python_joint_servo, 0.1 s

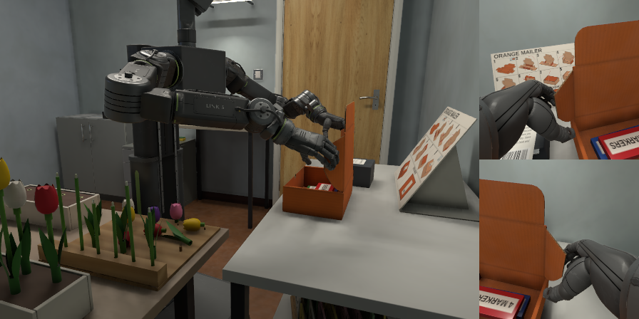R joints 67 61 -80 105 50 -28 75, 589 -177 212, 18 58 -79, 98 -7 17, 54, tips 12 6 105, 19 74 105, 4 72 105, -10 72 102, -23 73 92. L joints 41 48 -51 118 24 -56 88, 560 123 213, 30 -53 -79, -95 -26 -18, 50, tips 12 -7 105, 18 -68 106, 3 -72 105, -10 -72 102, -23 -74 92. Torso joints 728. Base. Camera 819 -1020 413, -47 85 -23, 88 48 0
right.servo_j([1.167, 1.058, -1.403, 1.831, 0.869, -0.484, 1.306])
right.gripper.move(0.054)
right.move_thumb(0.012, 0.006, 0.105)
right.move_index(0.019, 0.074, 0.105)
right.move_middle(0.004, 0.072, 0.105)
right.move_ring(-0.010, 0.072, 0.102)
right.move_little(-0.023, 0.073, 0.092)
left.servo_j([0.712, 0.844, -0.893, 2.061, 0.413, -0.983, 1.543])
left.gripper.move(0.050)
left.move_thumb(0.012, -0.007, 0.105)
left.move_index(0.018, -0.068, 0.106)
left.move_middle(0.003, -0.072, 0.105)
left.move_ring(-0.010, -0.072, 0.102)
left.move_little(-0.023, -0.074, 0.092)
torso.move(0.728)
base.move(0.000, 0.000, 0.000)

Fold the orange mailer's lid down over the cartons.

right.servo_j([1.366, 1.008, -1.485, 1.615, 1.563, -0.612, 0.557])
right.gripper.move(0.053)
right.move_thumb(0.012, 0.007, 0.105)
right.move_index(0.018, 0.072, 0.105)
right.move_middle(0.003, 0.073, 0.105)
left.servo_j([0.924, 0.912, -0.953, 1.922, 0.892, -0.952, 1.135])
left.gripper.move(0.051)
left.move_thumb(0.013, -0.007, 0.105)
left.move_index(0.017, -0.071, 0.106)
left.move_middle(0.003, -0.072, 0.106)
left.move_little(-0.023, -0.073, 0.092)
torso.move(0.729)
